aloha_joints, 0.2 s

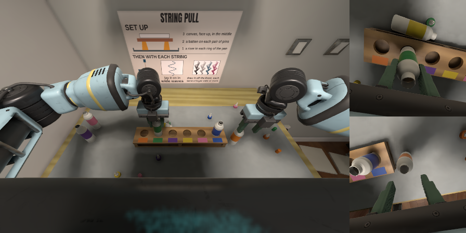R joints 83 62 -66 123 85 -99 59, 384 -289 1017, 0 1 -100, -1 -100 -1, 51. L joints 97 26 -86 106 -97 92 -101, 427 79 993, 1 0 -100, 0 -100 0, 38. Torso joints 489. Base. Head 0 50. Camera 128 0 1407, 64 0 -77, 0 -100 0
[1.692, 0.462, -1.502, 1.844, -1.686, 1.614, -1.766, 0.34, 1.453, 1.088, -1.154, 2.151, 1.478, -1.727, 1.027, 0.46, 0.489, 0.000, 0.000, 0.000, 0.001, 0.879]

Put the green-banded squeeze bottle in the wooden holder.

[1.663, 0.463, -1.523, 1.838, -1.721, 1.588, -1.770, 0.30, 1.453, 1.088, -1.154, 2.151, 1.478, -1.727, 1.028, 0.46, 0.489, 0.000, 0.000, 0.000, 0.000, 0.879]
